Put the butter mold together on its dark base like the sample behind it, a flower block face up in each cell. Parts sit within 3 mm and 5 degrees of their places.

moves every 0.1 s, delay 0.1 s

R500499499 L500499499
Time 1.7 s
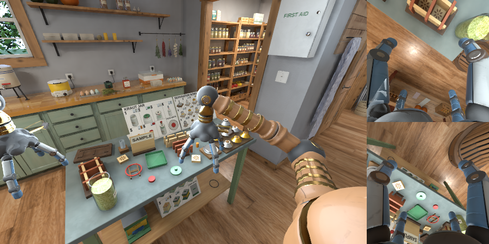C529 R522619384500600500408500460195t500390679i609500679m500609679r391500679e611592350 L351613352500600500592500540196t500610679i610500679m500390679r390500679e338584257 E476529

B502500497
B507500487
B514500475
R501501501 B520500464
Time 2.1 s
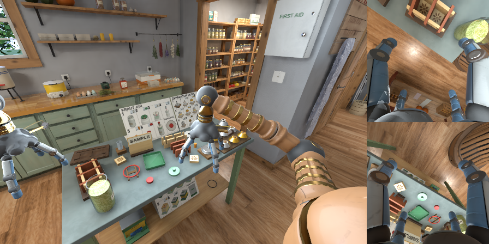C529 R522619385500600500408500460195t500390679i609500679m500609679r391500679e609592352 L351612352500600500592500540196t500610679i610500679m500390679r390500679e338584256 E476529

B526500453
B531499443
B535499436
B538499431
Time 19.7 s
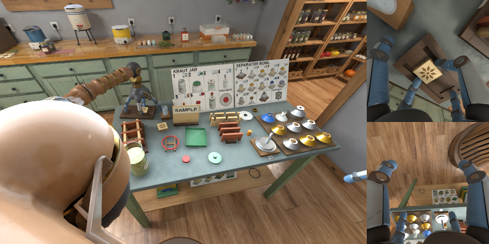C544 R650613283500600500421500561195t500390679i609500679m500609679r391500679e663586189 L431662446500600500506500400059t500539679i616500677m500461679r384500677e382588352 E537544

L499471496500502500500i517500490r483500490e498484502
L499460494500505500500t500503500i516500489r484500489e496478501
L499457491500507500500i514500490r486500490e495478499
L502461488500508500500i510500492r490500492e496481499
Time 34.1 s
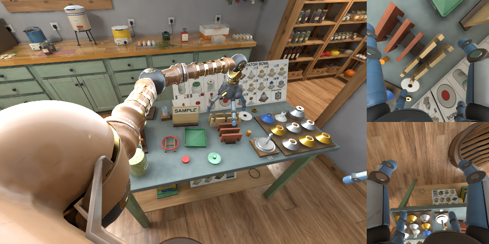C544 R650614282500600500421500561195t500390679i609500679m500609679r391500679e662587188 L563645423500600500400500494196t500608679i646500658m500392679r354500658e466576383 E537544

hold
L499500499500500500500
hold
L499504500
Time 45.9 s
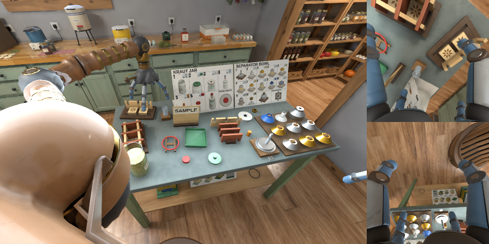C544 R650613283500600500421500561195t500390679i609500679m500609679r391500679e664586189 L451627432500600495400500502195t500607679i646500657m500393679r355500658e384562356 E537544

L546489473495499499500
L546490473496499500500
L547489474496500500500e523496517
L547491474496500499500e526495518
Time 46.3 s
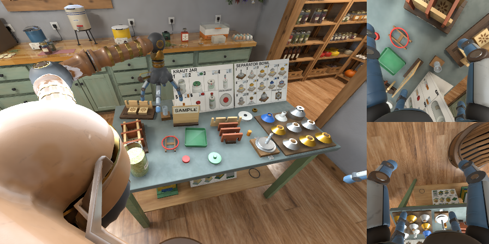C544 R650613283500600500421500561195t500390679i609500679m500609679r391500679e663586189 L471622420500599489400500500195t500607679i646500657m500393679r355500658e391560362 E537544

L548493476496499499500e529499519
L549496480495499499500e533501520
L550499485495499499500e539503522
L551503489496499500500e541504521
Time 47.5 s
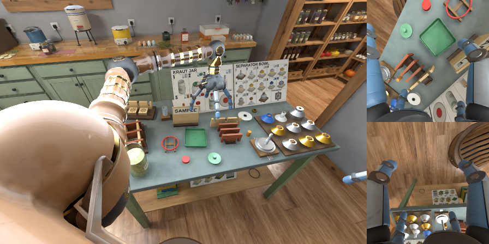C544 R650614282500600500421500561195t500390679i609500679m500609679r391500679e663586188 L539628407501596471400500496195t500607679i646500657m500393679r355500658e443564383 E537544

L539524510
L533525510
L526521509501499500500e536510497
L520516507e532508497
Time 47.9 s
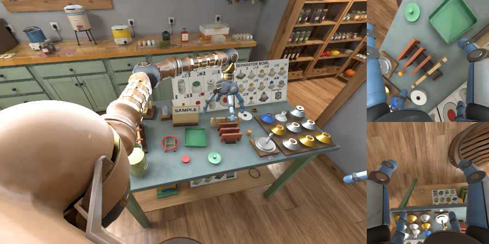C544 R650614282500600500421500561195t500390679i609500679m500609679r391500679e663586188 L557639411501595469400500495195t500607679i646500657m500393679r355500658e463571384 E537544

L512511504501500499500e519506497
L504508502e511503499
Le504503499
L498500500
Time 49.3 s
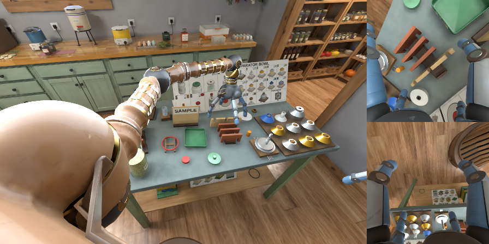C544 R650615282500600500421500561195t500390679i609500679m500609679r391500679e662587188 L563646414501595469400500495195t500607679i646500657m500393679r355500658e471574383 E537544

L499508500500499500500
L500512500
L500514500
L499511500
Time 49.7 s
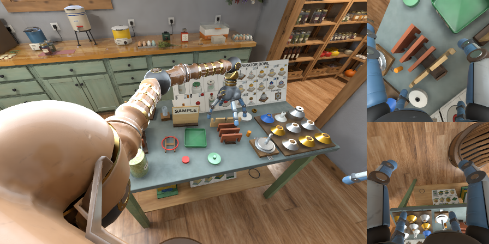C544 R650615282500600500421500561195t500390679i609500679m500609679r391500679e662587188 L564649414502595469400500494195t500607679i646500657m500393679r355500658e472576383 E537544

L499507499
hold
hold
hold
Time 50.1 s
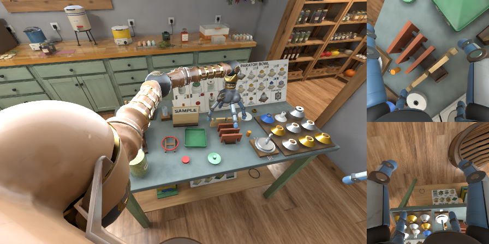C544 R650615282500600500421500561195t500390679i609500679m500609679r391500679e662587188 L564653414502595469400500494195t500607679i646500657m500393679r355500658e472579382 E537544

L498500500t500494500m500505500
Lt500489500m500510500
Lt500489500m500511500
L499500499t500492500m500501500
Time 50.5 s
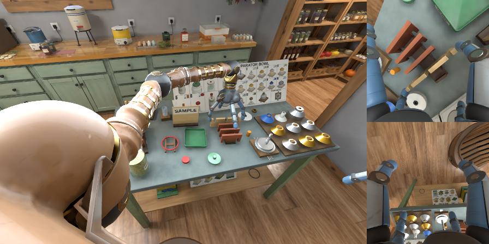C544 R650615282500600500421500561195t500390679i609500679m500609679r391500679e662587188 L564653414502595469400500494181t500600679i646500657m500399679r355500658e472579382 E537544

L499501499t500497502i498500502m500510503r502500502
L499499499t500489504i493500506m500526505r507500506
L499494499t500482504i492500506m500539504r508500506e505495500
L498489499t500479503i492500506m500534503r508500506
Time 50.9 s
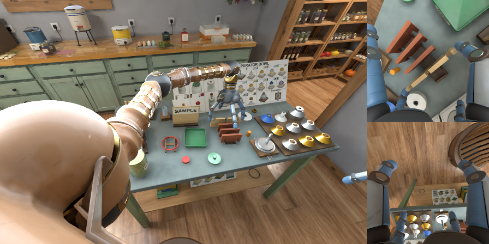C544 R650615282500600500421500561195t500390679i609500679m500609679r391500679e662587188 L564653414502595469400500494179t500600680i642500661m500402680r359500661e472579383 E537544

L493481498t500476502i492500506m500534502r508500506
L487475496i492500505r508500505
L477468494i492500505r508500505
L469463490i492500505r508500505e469484502
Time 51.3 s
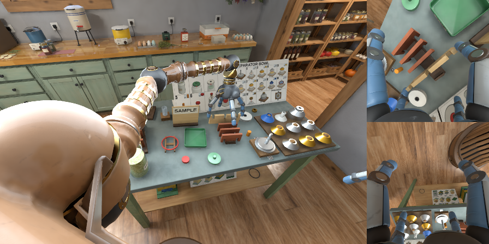C544 R650614282500600500421500561195t500390679i609500679m500609679r391500679e662587188 L560644413502595470400500494178t500599680i631500669m500402680r369500669e468574383 E537544

L465461490i492500505r508500505e466480501
L464461490i491500505r509500505e467479499
L463463491i491500504r509500504
L461463494499501500500
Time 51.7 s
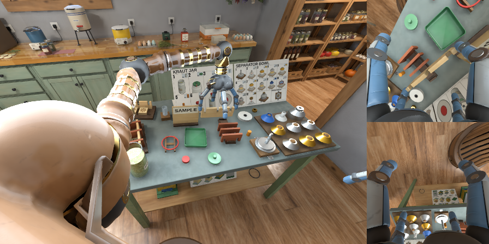C544 R650614282500600500421500561195t500390679i609500679m500609679r391500679e663586188 L545627409502596471400500494178t500599680i621500674m500402680r379500675e451565384 E537544

L458467497i496500502r504500502
L454472500500501500500e465488493
L451478504e466489492
L450482507500501500500e467487490
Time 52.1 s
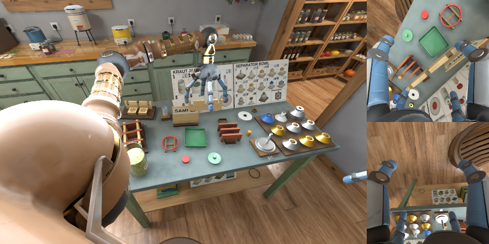C544 R650614282500600500421500561195t500390679i609500679m500609679r391500679e663587188 L526614408502596472400501495178t500599679i616500677m500402680r384500677e433559381 E537544

L450488510501501500500e467478487
L450491512501501500500e470480487
L449493513501501500500e472492488
L449496514502501500500e471500487
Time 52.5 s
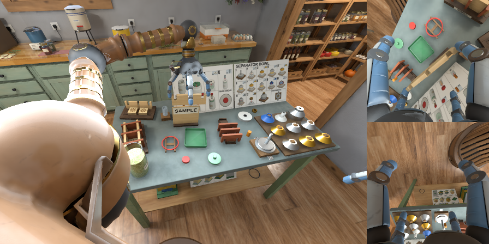C544 R650614282500600500421500561195t500390679i609500679m500609679r391500679e663587188 L504610413503596473400502496178t500599679i616500677m500402680r385500677e416551375 E537544

L450499514502501500500e473502487
L450503514502501500500e476504488
L451507515502501501500e479506489
L452511515502501501500e480508489
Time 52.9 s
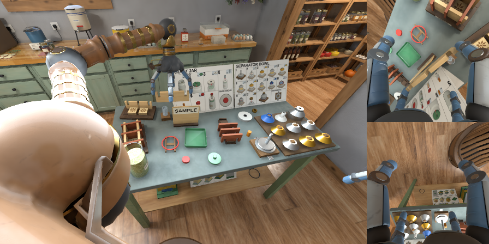C544 R650614282500600500421500561195t500390679i609500679m500609679r391500679e663587188 L481610421503597476400503498178t500599679i616500677m500402680r385500677e402552368 E537544

L453514514502501500500e481508489
L453516514502501500500e483507489
L453517513502502500500e484510490
L455519511502502500500e484512489
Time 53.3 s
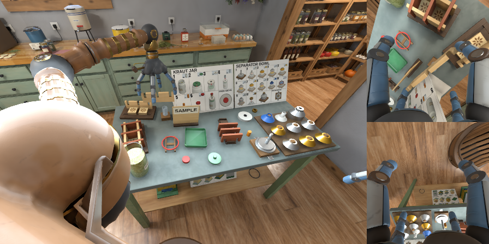C544 R650614282500600500421500561195t500390679i609500679m500609679r391500679e663587188 L460617428503598478400504500178t500599679i616500677m500402680r385500677e393555363 E537544

L456523510503501500500e486513491
L457527508e486516490
L459528505502500501500e487515490
L460531503503501501500e486515488
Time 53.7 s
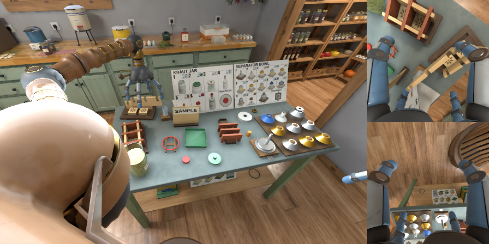C544 R650615283500600500421500561195t500390679i609500679m500609679r391500679e663587188 L440630433504598480400504502178t500599679i616500677m500402680r385500677e385562357 E537544

L464530503e488516489
L468526502502501500500e491513491
L474522500
L480516500
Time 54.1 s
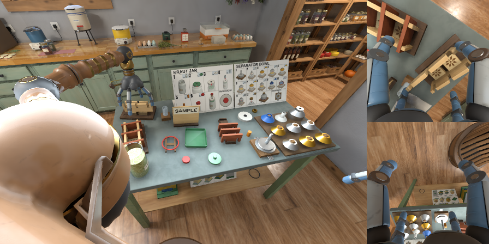C544 R650614283500600500421500561195t500390679i609500679m500609679r391500679e663587188 L425642434504598483400505504178t500599679i616500677m500402680r385500677e379568352 E537544

L489511500
L497507499501500500500
hold
L500499498
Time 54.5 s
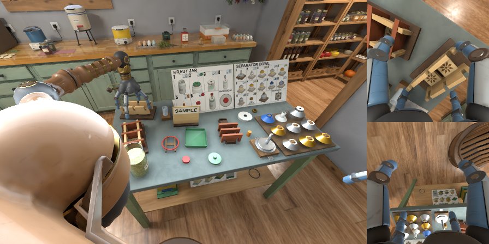C544 R650614283500600500421500561195t500390679i609500679m500609679r391500679e663587188 L420648435504599483400505504178t500599679i616500677m500402680r385500677e377572350 E537544

L500498499501500501500
hold
hold
L502497498501500500500
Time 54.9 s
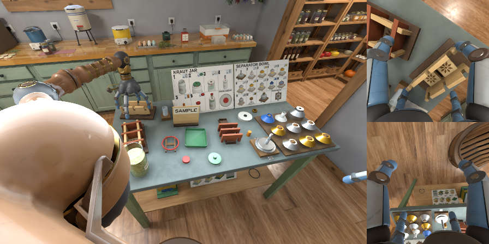C544 R650614283500600500421500561195t500390679i609500679m500609679r391500679e663587188 L420648435503599484400504504178t500599679i616500677m500402680r385500677e377572350 E537544

L503496498502500500500
L502498498
L501502499
L501504500
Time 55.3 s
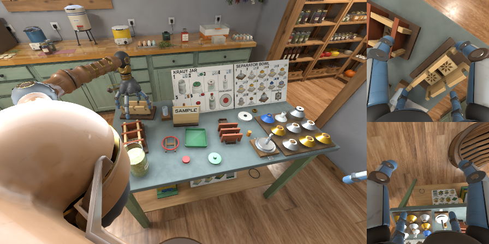C544 R650614283500600500421500561195t500390679i609500679m500609679r391500679e663587188 L421647435503599486400504504178t500599679i616500677m500402680r385500677e376572349 E537544

L500503500
L500502499
L500501498
L500500498
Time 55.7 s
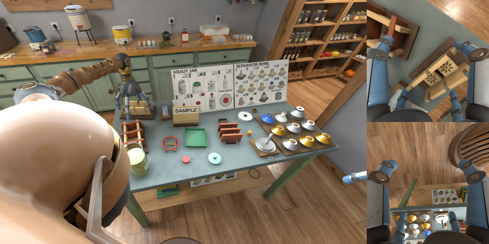C544 R650614283500600500421500561195t500390679i609500679m500609679r391500679e663587188 L421650435503599486400504504178t500599679i616500677m500402680r385500677e377573349 E537544

L500500499
hold
L500499498
hold
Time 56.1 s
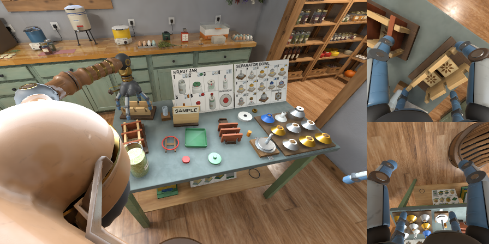C544 R650614283500600500421500561195t500390679i609500679m500609679r391500679e663587188 L421650435503599486400504504178t500599679i616500677m500402680r385500677e377574350 E537544

L499499497
L499500499498500501500
L499501502496500501500
L501502504495500501500
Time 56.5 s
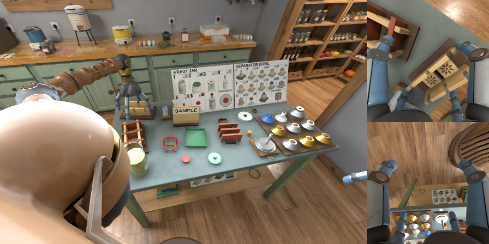C544 R650614283500600500421500561195t500390679i609500679m500609679r391500679e664587189 L421651435502599483400503504178t500599679i616500677m500402680r385500677e377574350 E537544

L502502503494500502500
L502502503494500503500
L502501503494500503500
L502500502496501502500e517498515
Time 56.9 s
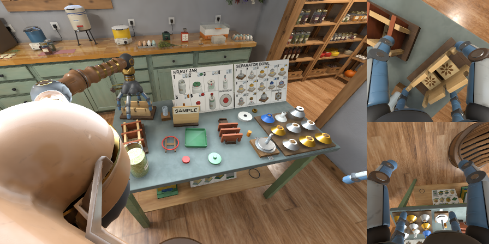C544 R650614283500600500421500561195t500390679i609500679m500609679r391500679e663587188 L421652437500597474400501504178t500599679i616500677m500402680r385500677e384574356 E537544

L502499501497501501500
Lt500476503m501533502
hold
hold
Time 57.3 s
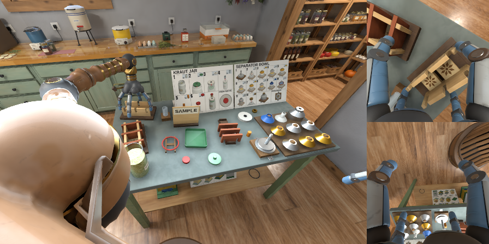C544 R650615282500600500421500561195t500390679i609500679m500609679r391500679e663587188 L422653438499595470400500505178t500599679i616500677m500402680r385500677e389574360 E537544

L500500498t500488502m500517502
Lt500501500m500501500
Lt500501500m500499500
L500499499t500501500m500499501
L500498499t500501500m500499501
L500496499t500502501m500498501
L500491498t500504500m500497500
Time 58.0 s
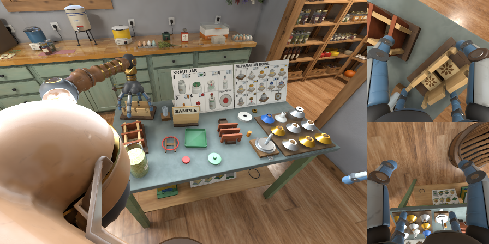C544 R650615283500600500421500561195t500390679i609500679m500609679r391500679e663587188 L422653438498595470400500505183t500602679i616500677m501399680r385500677e389574360 E537544

L502484497t500503500i510500495m500496500r490500495
L513476494t500502499i517500491m500496499r483500491
L526470491501499500500t500502500i517500490r483500490e502484503
L534467487i516500489m499498499r484500489e504482504
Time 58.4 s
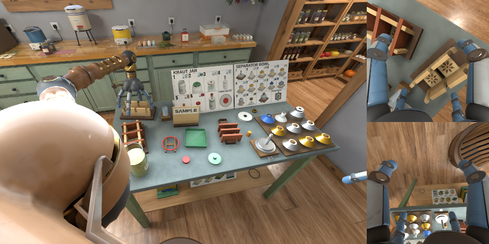C544 R650615282500600500421500561195t500390679i609500679m500609679r391500679e663587188 L424647437498596471400500505192t500606679i625500673m501395680r376500673e388571360 E537544

L539466485t500501500i514500490r486500489e506483504
L542468484501500499500i511500492r489500492e507482505
L544472483e510475506
L546477482502499499500i502500498r497500498e510474505
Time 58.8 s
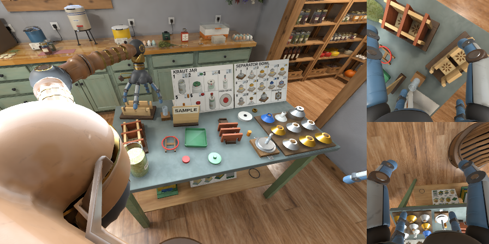C544 R650614282500600500421500561195t500390679i609500679m500609679r391500679e663586188 L441632431498596473400499504195t500607679i644500659m500393679r357500660e388562360 E537544

L548482481504499499500e509484505
L550487479504499499500i502500498e510494507
L551490479504498499500i503500497e513495509
L551492480504498499500e516494510
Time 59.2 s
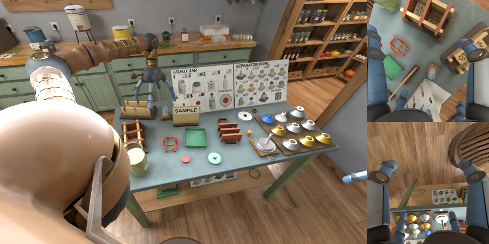C544 R650614283500600500421500561195t500390679i609500679m500609679r391500679e663587188 L462624423498598478400499502195t500607679i643500660m500393679r355500658e392554362 E537544

L550492480504499499500e519495512
L551493480504499499500i504500496e521496513
L551496482504498499500e525497515
L552501484504499499500e529501517
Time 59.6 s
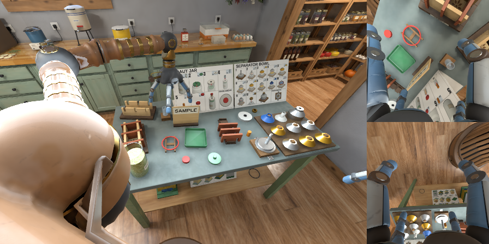C544 R650614283500600500421500561195t500390679i609500679m500609679r391500679e663587188 L484621415499599485400499500195t500607679i643500660m500393679r355500658e399550366 E537544

L552506487503499499500e533503518
L551511490503499499500e537513520
L551515492503499499500
L550517494503499499500
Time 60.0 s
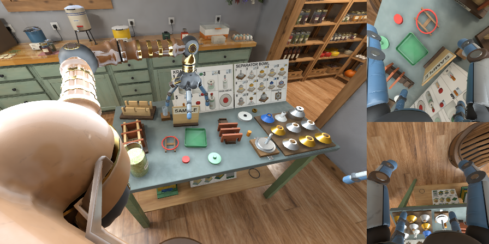C544 R650614283500600500421500561195t500390679i609500679m500609679r391500679e663587189 L507624410499600490400499497195t500607679i643500660m500393679r355500658e413551374 E537544

L549518494504499499500
L549518493504500499500e542508513
L550518493503500499500e546508512
L549518494503499499500e546510510
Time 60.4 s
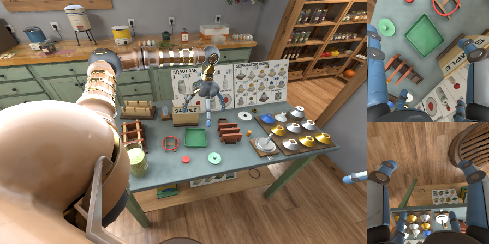C544 R650614282500600500421500561195t500390679i609500679m500609679r391500679e663587188 L530632407499600495400499496195t500607679i643500660m500393679r355500658e430556380 E537544

L548518493503499499500e547511508
L545517493e546513506
L541515494502500499500e541510503
L534513495503500499500
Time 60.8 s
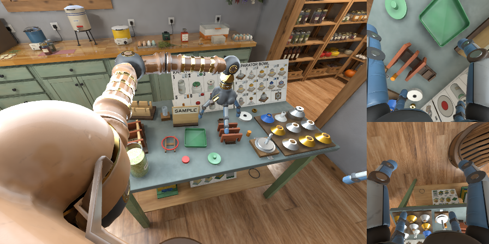C544 R650615282500600500421500561195t500390679i609500679m500609679r391500679e662587188 L552641404499600497400499495195t500607679i643500660m500393679r355500658e450561384 E537544

L526509496
L515506497
L505506498
L500503500
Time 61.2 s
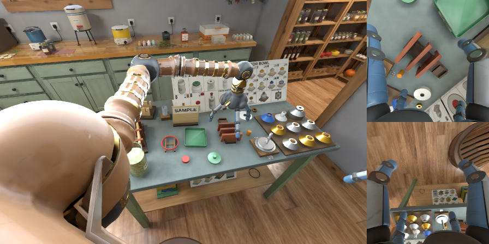C544 R650614282500600500421500561195t500390679i609500679m500609679r391500679e662586188 L564645403499600499400499495195t500607679i643500660m500393679r355500658e462563384 E537544

L499500500
hold
hold
L499500500t500494500i503500497m500505500
L499501500t500489500m500511500
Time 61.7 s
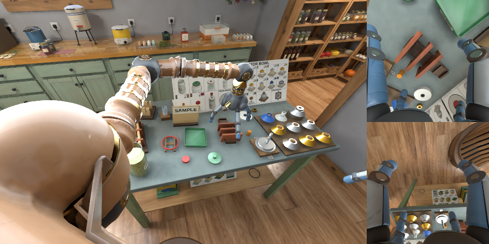C544 R650614282500600500421500561195t500390679i609500679m500609679r391500679e663586188 L565646403500600500400500495195t500607679i643500660m500393679r355500658e462564384 E537544

L499504499t500489500m500511500
L499506499500499500500t500492500i503500497m500511500
L499508500t500495500m500511500
L499509500t500495500m500511500
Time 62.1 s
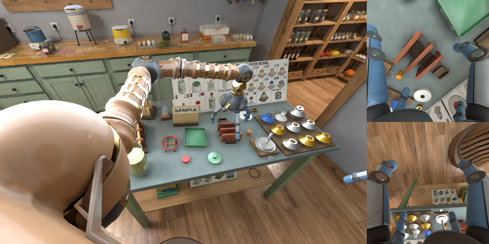C544 R650614282500600500421500561195t500390679i609500679m500609679r391500679e663586188 L565648403500600500400500494169t500594679i642500661m500406679r355500658e462565384 E537544

L499508499t500494500m500511500
L499507499501500499500t500493500m500511500
L498505500t500492500m500511500
L498503500t500492500m500504500
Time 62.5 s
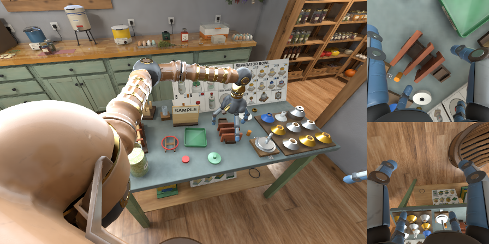C544 R650614282500600500421500561195t500390679i609500679m500609679r391500679e663586188 L565652403500600500400500494148t500587679i642500661m500420679r355500658e462567384 E537544

L499502499t500492500m500505500
L499502499t500492500
Lt500503500m500501500
Lt500498500i503500497m500509499r501500500
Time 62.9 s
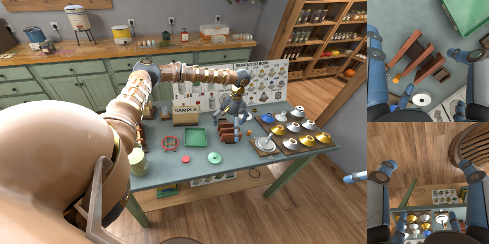C544 R650614282500600500421500561195t500390679i609500679m500609679r391500679e663586188 L565653403501600500400501494130t500576679i642500661m500427679r355500658e462568384 E537544

Lt500500499i504500496m500501500r499500499
Lt500496500
Lt500494500m500499500
Lt500488500m500507500
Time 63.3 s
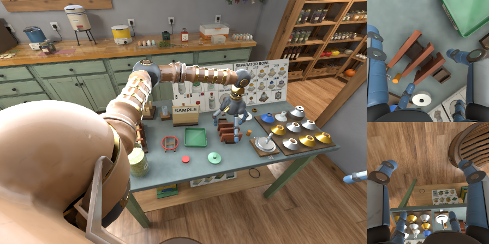C544 R650614282500600500421500561195t500390679i609500679m500609679r391500679e663586188 L565654403501600500400501494126t500576679i641500662m500430679r357500660e462568384 E537544

L499500499t500488500m500512500
Lt500488500m500512500
L498501500t500497499i504500496m500505499r499500499e505499500
Lt500490498i502500498m500515497r501500501
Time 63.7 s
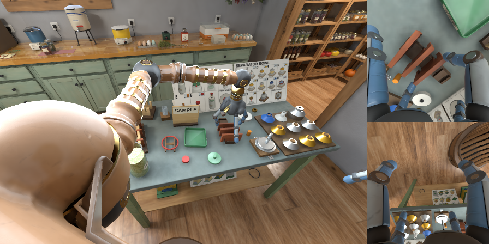C544 R650614282500600500421500561195t500390679i609500679m500609679r391500679e663586188 L565654403501600500400501494108t500564679i641500662m500436679r356500659e462568384 E537544

L499500499500500500500t500482496i498500501m500527493r505500504
L499495499t500479495i495500504m500531492r508500507
L499488500t500477494i495500504m500532491r508500507
L499479500500499500500i496500503r508500506
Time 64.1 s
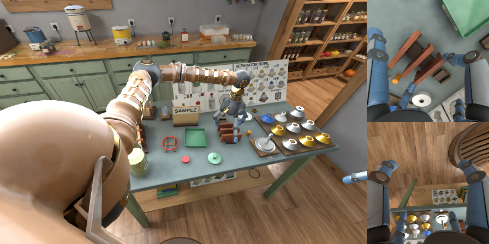C544 R650614282500600500421500561195t500390679i609500679m500609679r391500679e662587188 L564654403500600500400500494106t500563679i635500667m500437678r361500663e462568384 E537544

L499471499500498500500i497500502r507500505
L499460499500497500500t500478495e501480499
L499451499500496499500e500473498
L499447500500496499500i498500501r499500499e503474498
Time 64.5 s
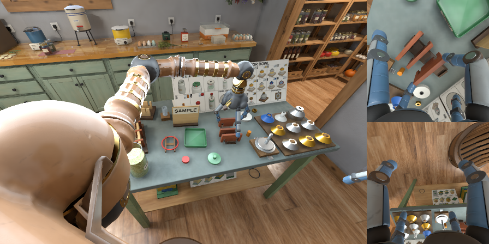C544 R650614282500600500421500561195t500390679i609500679m500609679r391500679e662587188 L565641403501600500400501491106t500562678i630500670m500437678r372500672e461561384 E537544

L497447500499496500500e501475497
L490450502499495500500i497500502e496476497
L481457505500494499500i496500502e488480497
L469470508500491499500e475487497
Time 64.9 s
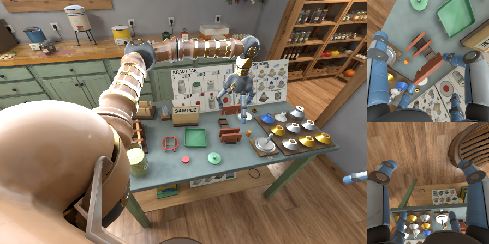C544 R650614282500600500421500561195t500390679i609500679m500609679r391500679e662587188 L563618403501600500401502484106t500562678i628500672m500437678r376500674e458549383 E537544

L457484511499487498500e464494497
L450495513499486498500i496500502e458499496
L448498514499487498500e457501494
L448499514499488499500i496500502e457502492
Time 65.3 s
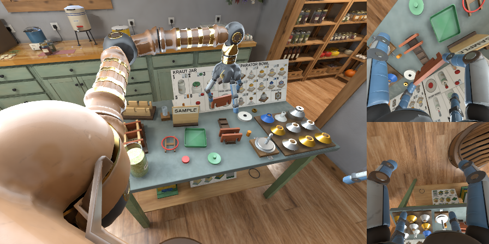C544 R650614282500600500421500561195t500390679i609500679m500609679r391500679e663587188 L546610408504600501406504467106t500562678i623500674m500437678r376500674e442544381 E537544

L448500514500488499500e458502490
L449500513500488499500i497500501e461503489
L449499513499488499500e462503487
L449499513499488499500i497500501e464503486
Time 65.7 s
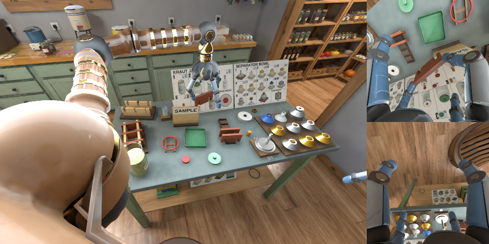C544 R650614282500600500421500561195t500390679i609500679m500609679r391500679e663587188 L523610415506600502414506449106t500562678i619500676m500437678r376500674e421545376 E537544

L449499513500488499500e464503484
L449499513500488498500e466502483
L449499513500487499500
L449499513500487499500
